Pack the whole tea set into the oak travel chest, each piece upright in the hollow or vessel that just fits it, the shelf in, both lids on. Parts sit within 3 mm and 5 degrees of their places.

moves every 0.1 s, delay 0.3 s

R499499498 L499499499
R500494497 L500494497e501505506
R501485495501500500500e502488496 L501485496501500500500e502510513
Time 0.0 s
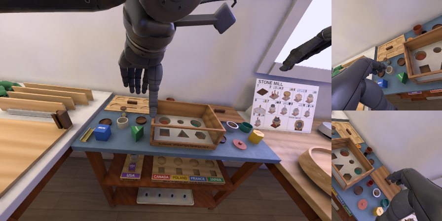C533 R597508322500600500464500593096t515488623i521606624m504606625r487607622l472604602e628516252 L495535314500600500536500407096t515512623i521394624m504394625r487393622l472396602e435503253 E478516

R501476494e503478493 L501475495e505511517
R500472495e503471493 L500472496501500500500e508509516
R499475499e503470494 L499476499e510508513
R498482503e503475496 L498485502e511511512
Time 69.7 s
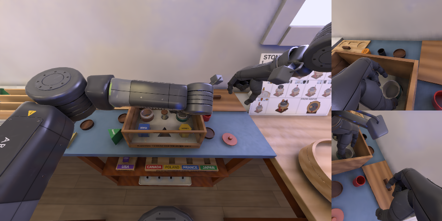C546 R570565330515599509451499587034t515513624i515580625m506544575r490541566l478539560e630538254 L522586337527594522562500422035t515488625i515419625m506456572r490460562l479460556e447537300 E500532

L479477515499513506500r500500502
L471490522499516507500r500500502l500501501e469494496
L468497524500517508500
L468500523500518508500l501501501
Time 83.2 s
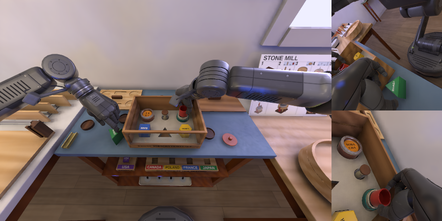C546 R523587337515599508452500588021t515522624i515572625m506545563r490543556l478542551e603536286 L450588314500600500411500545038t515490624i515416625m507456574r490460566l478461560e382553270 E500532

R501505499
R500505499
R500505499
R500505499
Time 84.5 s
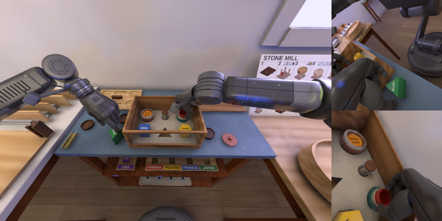C546 R523593337515599508452500588021t515522624i515572625m506545563r490543556l478542551e604540287 L450588314500600500411500545038t515490624i515416625m507456574r490460566l478461560e382553270 E500532

Rt500498500i500502500
Rt500498500i500502500
Rt500498500i500502500
Rt500497500m500499503r500499502l500499502
R500492499m500499507r500499504l501498503
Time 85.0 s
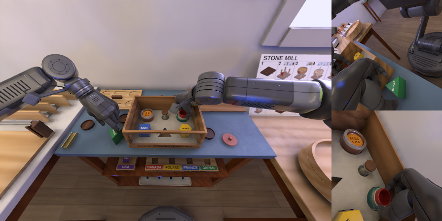C546 R523593337515599508452500588025t515520624i515574625m506545563r490543556l478542551e604540287 L450588314500600500411500545038t515490624i515416625m507456574r490460566l478461560e382553270 E500532

R500481499i500501500m500498507l501498506
R500465499m500500506r500499506l500500504
R501452499m500500504l500500503e499478495
R496450506500497500500m500501503r500499504e492476498
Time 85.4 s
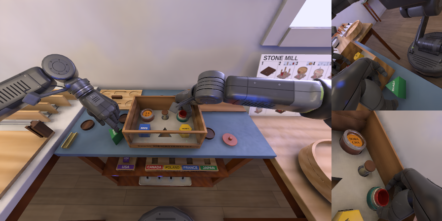C546 R523590337515599508452500588028t515517624i515576625m506543569r490542560l478540554e604538286 L450588314500600500411500545038t515490624i515416625m507456574r490460566l478461560e382553270 E500532

R487459519500492500500r500500502l501500502
R477476532500487500500m500500501r500500502
R471494542500485500500m500500501
R469506547501484500500l500499501
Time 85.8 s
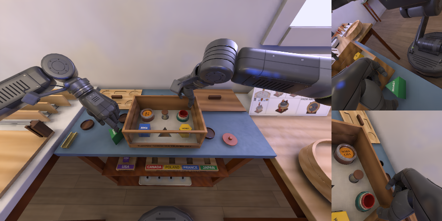C546 R522574339514599508450500586029t515516624i515577625m506543573r490540564l478540557e603532285 L450587314500600500411500545038t515490624i515416625m507456574r490460566l478461560e382553271 E500532

R468512548501484500500
R469518545501484500500
R471525542501484501500e457522517
R478531534502485501500l501500500
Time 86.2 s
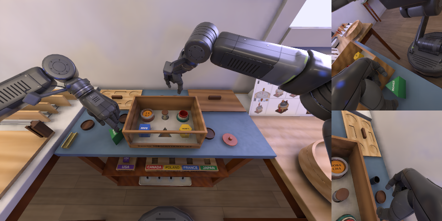C546 R509573358513599511431501572029t515516624i515577625m506544574r490541566l478539559e587535294 L450588314500600500411500545038t515490624i515416625m507456574r490460566l478461560e382553270 E500532

R485535524502487500500
R492533513501490500500
R497525505501493500500
R500514501501496501500
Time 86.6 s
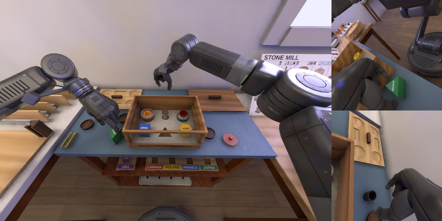C546 R500582371510599513419500559029t515516624i515577625m506544574r490541566l479539559e574541299 L450587314500600500411500545038t515490624i515416625m507456574r490460566l478461560e382553270 E500532

R501506499
hold
hold
hold
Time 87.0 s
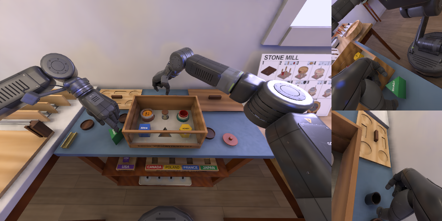C546 R498591374509599515414500551029t515516624i515577625m506544574r490541566l479539559e570548300 L450587314500600500411500545038t515490624i515416625m507456574r490460566l478461560e382553270 E500532

R501508499
R500517499t500503500i500497500
R500520499t500509500i500492500
R500516499t500512500i500488500
R501508498t500502500i500498500
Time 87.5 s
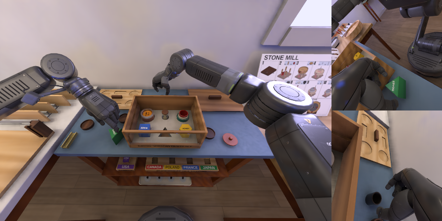C546 R498594374509598515414500551029t515517624i515577625m506544574r490541566l479539559e571551301 L450587314500600500411500545038t515490624i515416625m507456574r490460566l478461560e382553270 E500532

Rt501506499i501494499m500500499r500500499l500500499
Rt501511497i502489497m500500497r500500497l500500497
Rt501514497i502486497l501500497
Rm500500497r500500497
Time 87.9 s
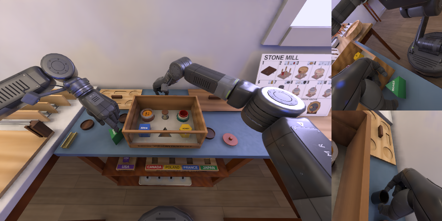C546 R498600374509598515414500551018t515524625i515570626m506544574r490541566l479539559e571553301 L450587314500600500411500545038t515490624i515416625m507456574r490460566l478461560e382553270 E500532

Rt501513497i502486497m500500497r500500497l501501498
Rm500500497l500500498
R501493499m500500497r500500497l500500498
R501483499500501500500m500500497l500500498
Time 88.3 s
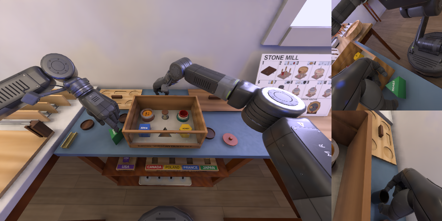C546 R498600374509599515414500551015t515526624i516568625m506544570r490540562l479539556e571553301 L450587314500600500411500545038t515490624i515416625m507456574r490460566l478461560e382553270 E500532

R500468499500504500500m500500497r500501497l500501498e496480500
R500455499500507500500e494472499
R503447495500510500500m500500497r500501498l500501498e498468497
R507446489500511500500e504469495
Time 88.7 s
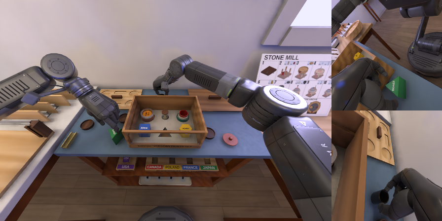C546 R498596374509599515415500552015t515526624i516568625m506544567r490540559l479540553e571552300 L450587314500600500411500545038t515490624i515416625m507456574r490460566l478461560e382553270 E500532

R515453479500511500500e518472492
R523464469500511500500i501487496m500501499r500501499l500501499e532476488
R529477460500511500500e541481485
R532486455500511500500e542485483
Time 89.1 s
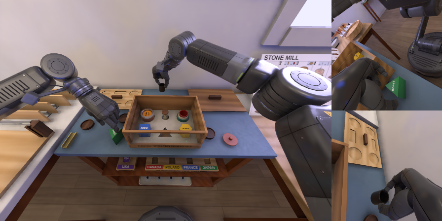C546 R501574370511598513423500564015t515526624i516568625m506544563r490541557l478541551e574537298 L450587314500600500411500545038t515490624i515416625m507456574r490460566l478461560e382553270 E500532

R532491453500512500500e543489480
R533492452500512500500e540488478
R531502455499511500500
R528515461499511500500
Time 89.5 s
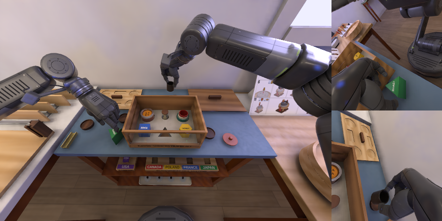C546 R512567354513598513434499575016t515525624i515567625m506545563r490542556l478542551e591530291 L450587314500600500411500545038t515490624i515416625m507456574r490460566l478461560e382553270 E500532

R520527471499510500500
R511533483499509500500
R504531493499506500500
R502523497
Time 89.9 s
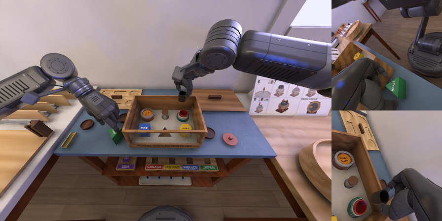C546 R523572338514598511447498585016t515525624i515567625m506545563r490542556l478542551e603530284 L450587314500600500411500545038t515490624i515416625m507456574r490460566l478461560e382553270 E500532

R501513499
hold
hold
hold
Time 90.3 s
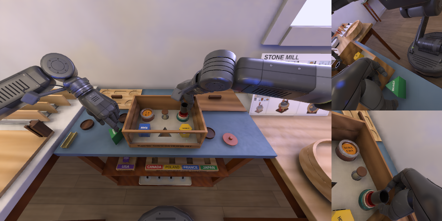C546 R524581336514599509452499587016t515525624i515567625m506545563r490542556l478542551e604534285 L450587314500600500411500545038t515490624i515416625m507456574r490460566l478461560e382553270 E500532

hold
R500500499501500499500
R500502500
R500503500
R501504500e497499501
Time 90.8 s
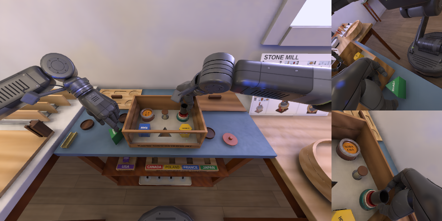C546 R524582336515599509451499587016t515525624i515567625m506545563r490542556l478542551e604534285 L450587314500600500411500545038t515490624i515416625m507456574r490460566l478461560e382553270 E500532

R501504499
R501504499
R501505499
R501505499
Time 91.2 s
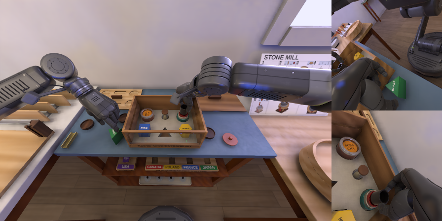C546 R524584337515598510451499587016t515525624i515567625m506545563r490542556l478542551e604534285 L450587314500600500411500545038t515490624i515416625m507456574r490460566l478461560e382553270 E500532

R501505499
R501504499
R500504499
R500504499
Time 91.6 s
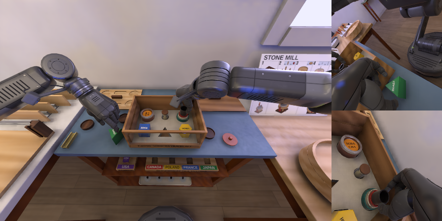C546 R524586337515598510451499587016t515525624i515567625m506545563r490542556l478542551e604535285 L450587314500600500411500545038t515490624i515416625m507456574r490460566l478461560e382553270 E500532

R500505499
R501505499
R501505499
R501504500
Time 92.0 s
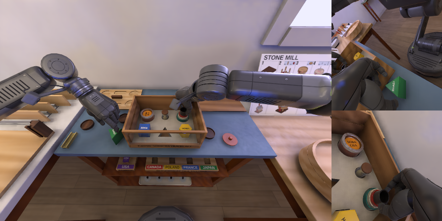C546 R524588337515598510451499587016t515525624i515567625m506545563r490542556l478542551e604536286 L450587314500600500411500545038t515490624i515416625m507456574r490460566l478461560e382553270 E500532

hold
hold
hold
R501500498t501511498i502490498r500501499 L501505499
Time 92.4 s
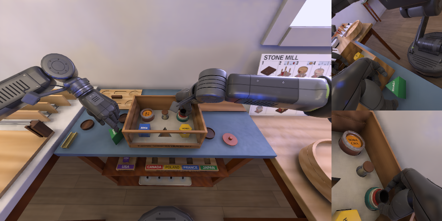C546 R524590337515598510451499587016t515525624i515567625m506545563r490542556l478542551e604538286 L450587314500600500411500545038t515490624i515416625m507456574r490460566l478461560e382553270 E500532

Rt500504499i500497499r500501500 L501512499
Rt500499500i500501500r500499500 L501517499
Rt500499500i500501500r500499500 L501517499t500496500i500504500
Rt500498500i500501500 L501513499t500490500i500509500
Rt500498500i500502500 L501509499t500496500i500506500
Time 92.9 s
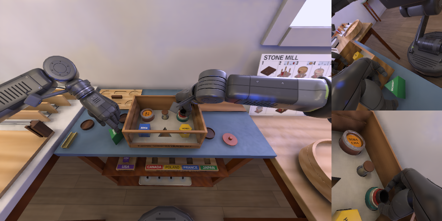C546 R524591337515598510451499587017t515525624i515569625m506545563r490543556l478542551e604538286 L450591314500600500411500545038t515490624i515416625m507456574r490460566l478461560e382555270 E500532

Rt500497500i500503500 L500504499t500495500i500504500l501500499
Rm500500502r500500502l500499501 Lt501491499i501508499m500500497r500500497l501500497
Rm500499506r500500504l501497503 Lt501486498i501513498
Ri500501500r499501505l500499504 L501499499m500500497r500500497l501500497
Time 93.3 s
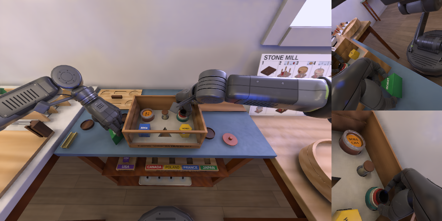C546 R524591337515598510451499587020t515523624i515571625m506545563r490542556l478542551e604538286 L450596314500600500411500545029t515484624i515423625m507456574r490460566l478461560e382557270 E500532

Rm500500506r500499506l500499503 Lt501486498i501514498m500500497r500500497l501500497
Rm500500506r500500504l501499505 Li501514498m500500497
Rl501499504 Lm500500497r500500497l500500498
R500493499r500500502l501500504 L501493499500499500500t500485497m500500497r500500497l500500498
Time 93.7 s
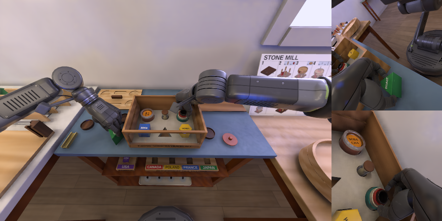C546 R524591337515598510451499587022t515521624i515573625m506544568r490542560l478540553e604538286 L450596314500600500411500545026t515481624i515425625m507456571r490460563l479461557e381557270 E500532

R500483499m500500501 L500482499500497500500e500491500
R500468499l500500501 L500466499500493500500m500500497r499499498l500499498e499485499
R501454499r500499501 L500452498500488500500e497481496
R510454494500499500500t500505500i500495500 L503444498500484500500e498480496
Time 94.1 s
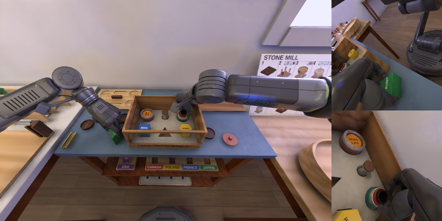C546 R524590337515598510451499587023t515521624i515573625m506544573r490542564l479539558e604538286 L450595314500600500411500545026t515481624i515425625m507456567r491460559l479461554e381557270 E500532

R525466486500496500500 L507441499500482500500i502515497m500499498r500499499l500499499e501478499
R541484478500493500500t500505500i500495500 L519447499500481500500e505479504
R549499474500491500500t501503499i501497499 L535460499500481500500e511479511
R551507473499491500500t501508498i501492498m500500498r500500498l500500498 L549475500500482500500t501486497r500499499l500499499
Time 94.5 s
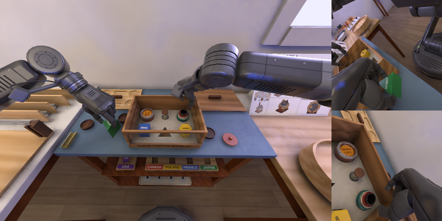C546 R526574336515598510451499587019t515523624i515571625m507543574r490540566l479539559e608530281 L450576314500600500404500529025t515481624i515425625m507456564r490459557l479460552e381548268 E500532

R551511473499491500500t500501500i500498500m500500501r499500500l501500500 L556489500500482500500
R549513473499491500500t500504499i500495499m500500499r500500499l500500499 L558497500500481500500
R549514473499491500500t501508498i501492498m500500497r500500497l501501498 L559499499500481500500e526482522
R546518474499491500500t500497501i500503501m500500501r500500501l500500501 L558502499500481499500e528481521
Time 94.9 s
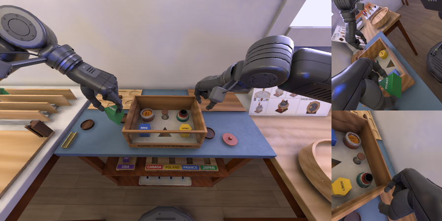C546 R542573327514598512442499581011t515528623i516566624m507543573r490540565l479539559e621535269 L462563314500600500400500506026t515481624i515425625m507455563r490458556l478459551e384542272 E500532

R542526476500491500500i499506502 L557507499500482499500e530483521
R534532481500492500500r500500502 L549520500500481499500e528489519
R523534487499493500500r500500501 L535536500500481500500e520496514
R511529493499495500500 L519544500501484500500
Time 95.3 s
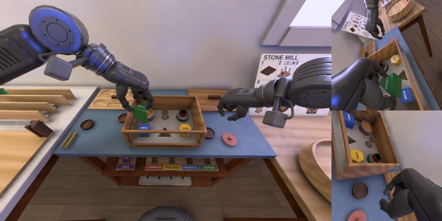C546 R561579317513598513432499574003t516534623i516560624m507543571r490540564l479539558e634544248 L485563314499600499402499481026t515481624i516425625m507455563r490458556l478458551e393535280 E500532

R503522497500496499500 L506544499501490499500
R500513498 L500535499501495499500
L499525499
R500500499500500500500 L499514499
